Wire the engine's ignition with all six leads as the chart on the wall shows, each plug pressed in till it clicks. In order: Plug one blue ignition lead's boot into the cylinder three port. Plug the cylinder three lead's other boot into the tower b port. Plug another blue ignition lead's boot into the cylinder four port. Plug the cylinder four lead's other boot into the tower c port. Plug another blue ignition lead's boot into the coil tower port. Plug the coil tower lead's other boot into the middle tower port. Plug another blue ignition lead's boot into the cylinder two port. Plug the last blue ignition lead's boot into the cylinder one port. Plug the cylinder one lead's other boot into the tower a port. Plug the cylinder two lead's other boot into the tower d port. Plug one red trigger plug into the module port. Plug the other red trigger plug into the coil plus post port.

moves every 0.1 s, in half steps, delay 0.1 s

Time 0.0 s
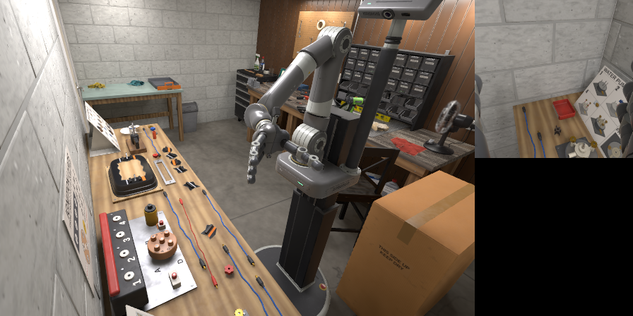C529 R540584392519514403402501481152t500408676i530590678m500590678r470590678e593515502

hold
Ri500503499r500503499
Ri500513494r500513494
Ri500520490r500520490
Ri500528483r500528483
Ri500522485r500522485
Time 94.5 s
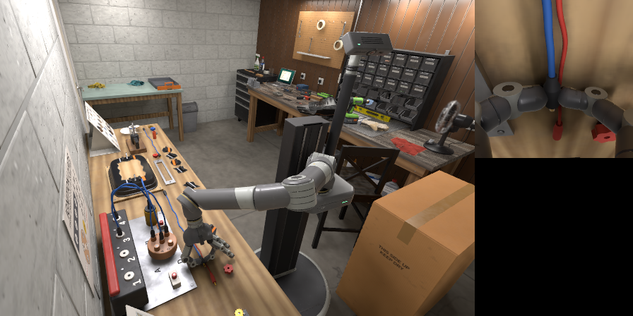C529 R481716417518596477590493544009t500481656i530619662m500514659r470611668e560620411

hold
Ri500492506r500493504
Re505522491
Re510540484
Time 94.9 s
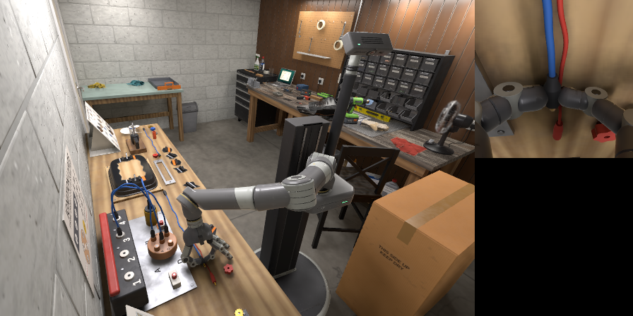C529 R481716417519596477590493544009t500482656i530618663m500514660r470604672e560620411

Rt500517491i500492506r500497501e510544484
Re508546487
Rr500497501e510550486
Rr500496502e510540488
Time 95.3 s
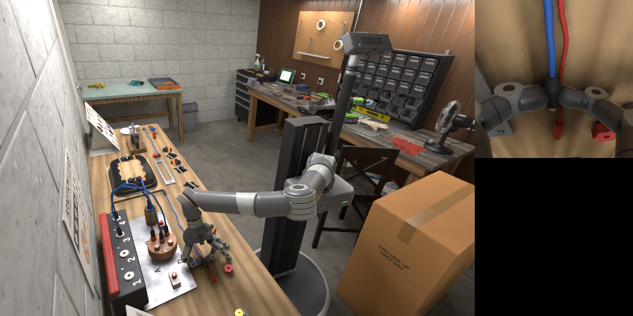C529 R481716417519596477590493544009t500482656i530617663m500514660r470598675e562631408

R500504498
hold
hold
hold
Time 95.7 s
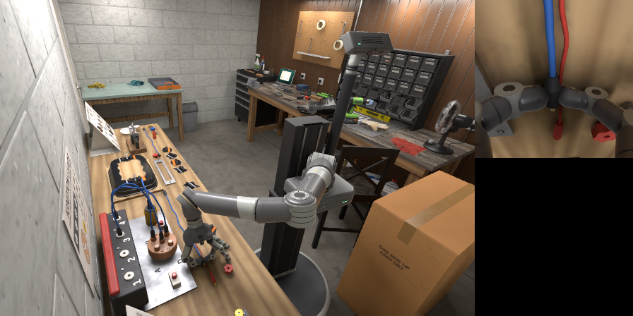C529 R481716417519596477590493544009t500482656i530617664m500514660r470595676e562633407

hold
R504482499503498506500
R512458500509494509500
R524438499514492512500i500492505m500471480
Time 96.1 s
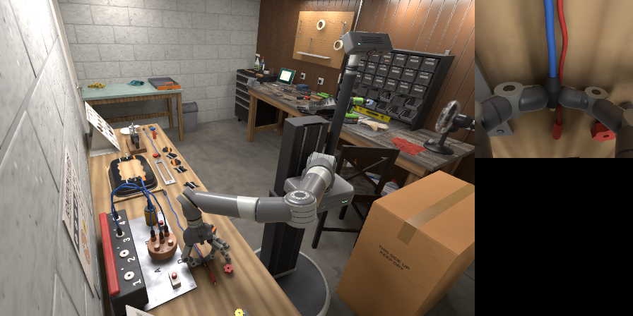C529 R482714417517596480589493545008t500482656i530612667m500514660r470595677e566631406

R534426499520488513500t500515492i500492505m500473483r500499500
R552418497524486515500t500514493i500492505m500476485e595474472
R568416494527484518500t500515492i500493504m500473483e617482471
R581422488529484518500t500517490i500496502m500471480e634492475
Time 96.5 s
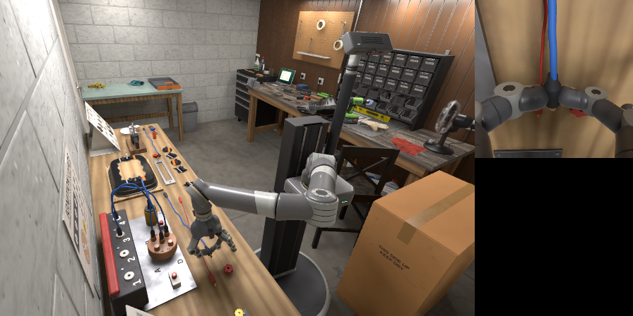C529 R489700417509599493586495551009t500482657i530604672m500514660r470594677e579626402

R588430481529484518500r500501500
R591440473527482520500i500498501
R590444463527480520500i500498501
R582448450527480520500
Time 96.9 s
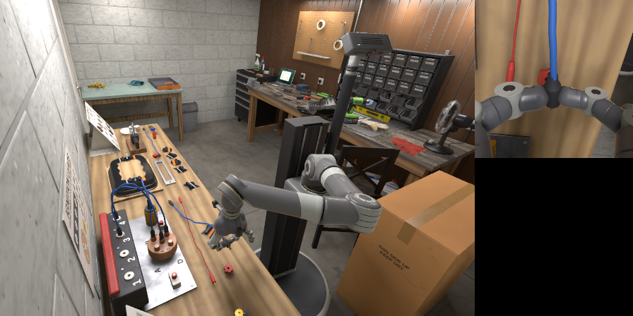C529 R507684413493599513580498561008t500482657i530600674m500514660r470595677e610626398

R568454438525480523500
R550462426523480523500
R533466423521480523500e554550511
R509474422519478523500
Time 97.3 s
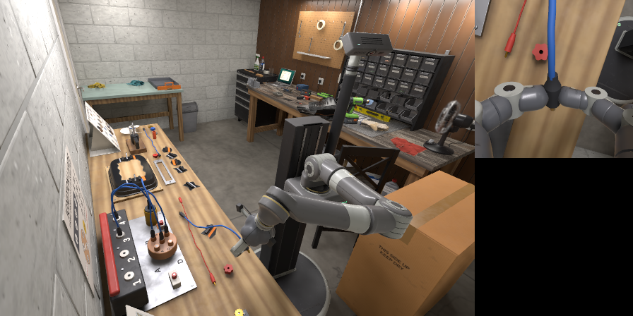C529 R522674400473592528570499572008t500482657i530598675m500514660r470595677e634634400

R491482422518476524500
R468490434516474524500
R447498451513472522500
R421506473509470523500
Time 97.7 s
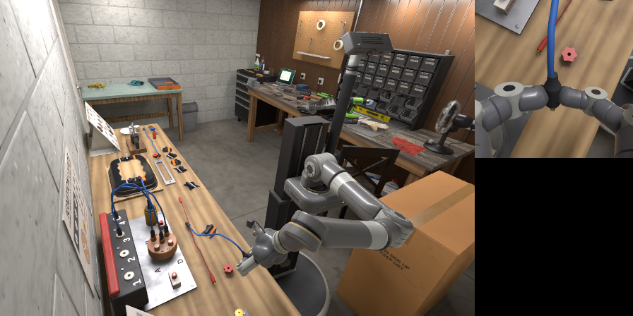C529 R520669384452581534556499583008t500482657i530598675m500514660r470595677e638644401

R404514489507470521500
R395516501505472520500e465560497
R392518509503474520500
R391516511501476520500
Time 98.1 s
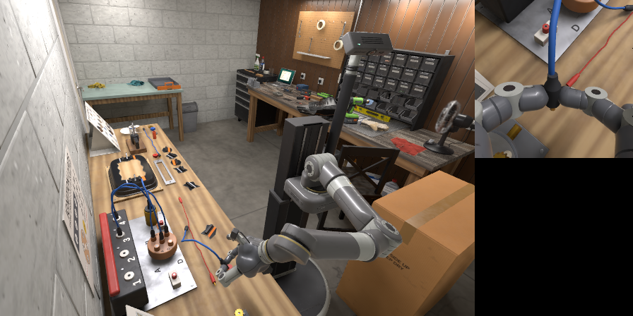C529 R500671380434570527537499593008t500482657i530598675m500514660r470595677e631655400

R390512509501478520500
R390510506501480520500
R389508502501482520500e433538499
R389506500501484520500e430538502
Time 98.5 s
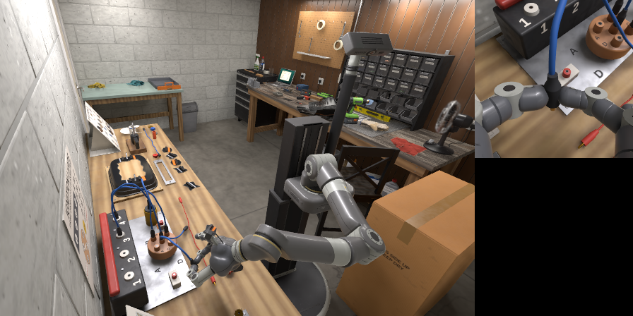C529 R476674381422560517522501598008t500482657i530598675m500514660r470595677e619663399

R389504498499484520500e428532504
R389502500499486520500e426530508
R389500504499490522500
R389502514499492522500
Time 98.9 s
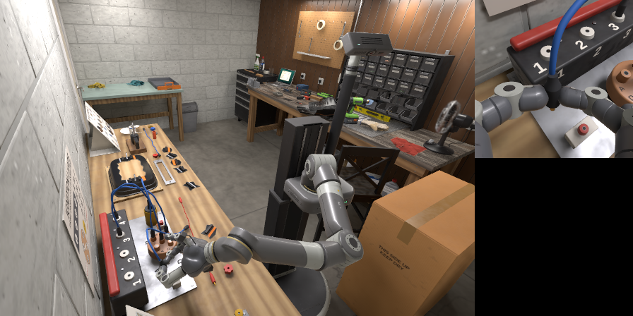C529 R448675380412547509511502599008t500482657i530598675m500514660r470595677e598670400

R392502523499494522500
R397506541499496520500
R405508556497500519500e440508517
R419508568498504514500e451492511
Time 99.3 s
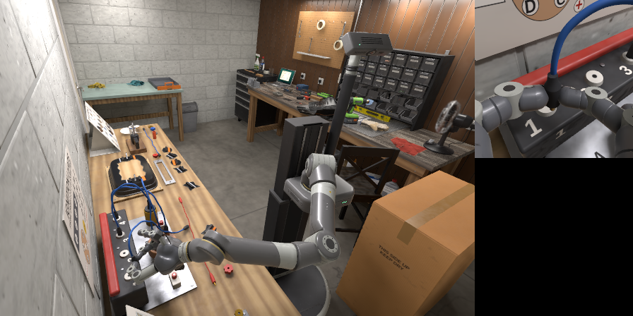C529 R425676386406534506508503600008t500482657i530598675m500514660r470595677e583673404

R437510571500506512500e461490508
R455510567499506510500
R469508555499506506500e479500507
R485504534t500516491i500499500m500473481r500499500e488492502
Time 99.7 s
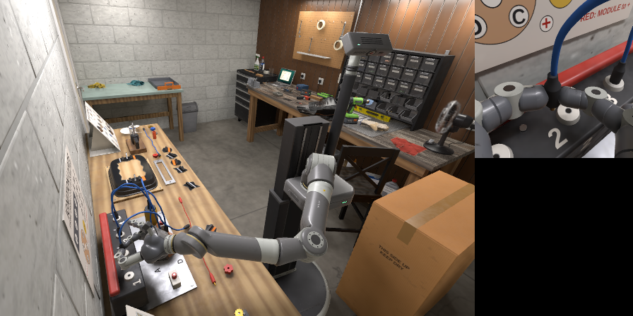C529 R414678399404527510511504599008t500482657i530598675m500514660r470595677e577672405

Rt500513494i500497501m500477486r500497501
R500498502t500509496i500495502m500482490r500496502
Rt500508497m500485492r500497501
Rt500508496i500497501r500500499
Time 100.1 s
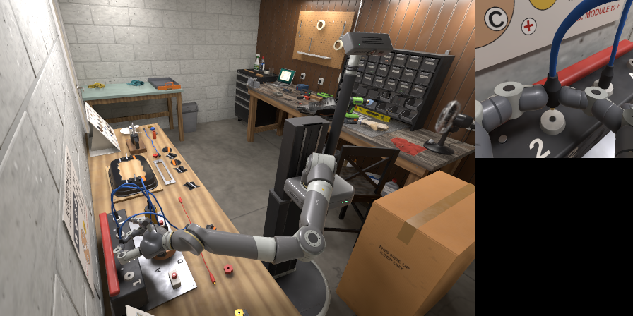C529 R412678403404526511513505599009t500482657i530595676m500514661r470592678e576671406

Ri500499500r500502499
hold
hold
hold
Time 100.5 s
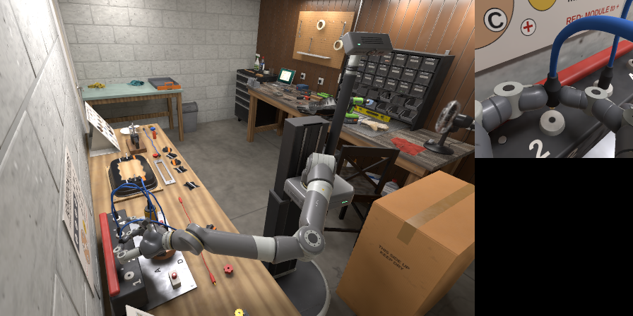C529 R411678403404526511513505599009t500482657i530593677m500514661r470593677e575671406

Ri500502499r500501499
hold
R502506500501502496500
R504514497503500492500
